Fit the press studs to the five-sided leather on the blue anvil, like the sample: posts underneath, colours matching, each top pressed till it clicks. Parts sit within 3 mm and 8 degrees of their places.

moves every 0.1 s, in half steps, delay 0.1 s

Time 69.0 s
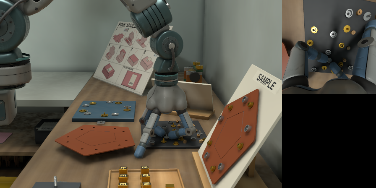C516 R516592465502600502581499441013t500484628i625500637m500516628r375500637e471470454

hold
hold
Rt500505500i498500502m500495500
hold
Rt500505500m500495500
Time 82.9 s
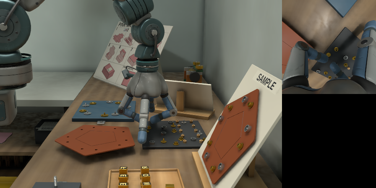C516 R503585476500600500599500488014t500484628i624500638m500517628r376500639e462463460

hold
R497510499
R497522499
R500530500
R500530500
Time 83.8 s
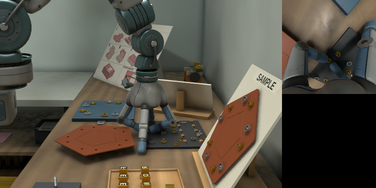C516 R503592476500600500599500488014t500484628i624500638m500517628r376500638e466466462

Ri502500498m500499500r499500498
hold
Rt500505500i499500501m500495500r501500501
Rm500495500
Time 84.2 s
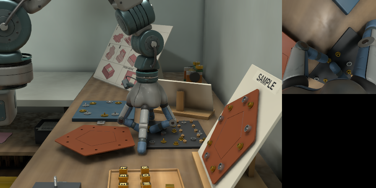C516 R503592476500600500599500488012t500485628i626500636m500515628r375500636e466467462

Rt500505500m500495500
Rt500500499m500499499
Rt500500499i497500503m500499498r504500503
Ri495500504r505500504
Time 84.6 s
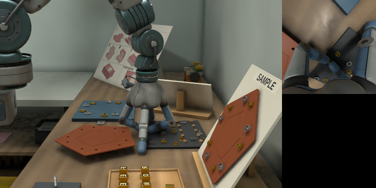C516 R503592476500600500599500488006t500488628i625500638m500513628r375500638e466466462

Rt500501499i494500505m500498499r506500506
Ri494500506r507500506
hold
R500502500i493500506
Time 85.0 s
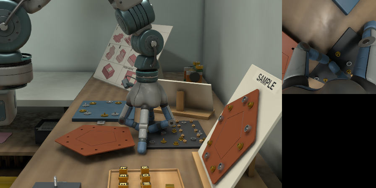C516 R503592476500600500599500488006t500487627i623500639m500512628r377500639e466466462

R500492500i494500505r507500506
R498478501i495500504
R489460509500496500500i496500503m500499499r507500505
R477448520500492500500i496500503r503500502
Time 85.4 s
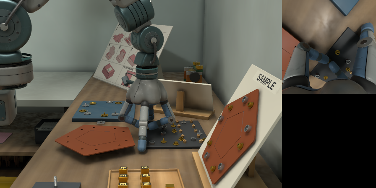C516 R503589476500600500599500488006t500487627i618500643m500512628r383500644e465465461

R455452539500488500500r502500501
R439462555500486500500t500501500
R426476565498484501500r499500500
R423486567498484501500
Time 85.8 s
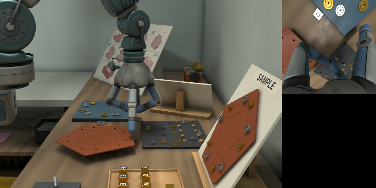C516 R490579487501600500600499499006t500487628i615500646m500513628r385500646e453456464

R424494568501484502500i501500500
R424498568501484502500r499500499
R423502567501484502500r497500497
R423502567500484500500i502500498e471500530
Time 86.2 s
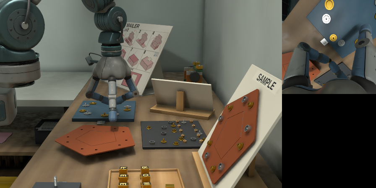C516 R474579501500600500599500510006t500487628i616500645m500513628r384500645e446454472

R423506567500484500500i503500497e473498538
R423512564501486502500e480502546
R429524565501484502500
R436534557501484502500
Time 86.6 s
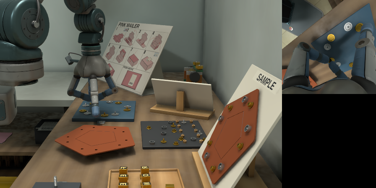C516 R458581515501600500598500521006t500488628i619500643m500513628r381500643e441454482

R454542537501484502500
R475544521500484500500
R491532508500488500500
R497518504501490502500
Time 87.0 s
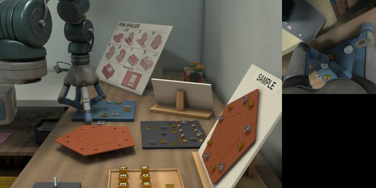C516 R451590521500600499595500532006t500488628i619500643m500513628r381500643e441459493

hold
hold
R501500497
hold
